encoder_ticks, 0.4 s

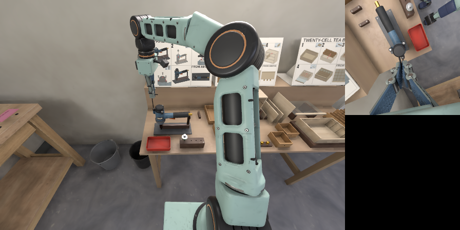R joints 2 36 49 69 -27 87 -38, 525 247 1112, -1 -1 -100, -99 16 0, 3. Torso joints 332. Base. Camera 2 137 1472, 72 1 -70, 2 -100 0
2069,2459,2611,2832,1744,3035,1621,3,332,0,0,2048

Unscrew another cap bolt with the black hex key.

2006,2420,2488,2840,1821,3011,2208,0,332,0,0,2048
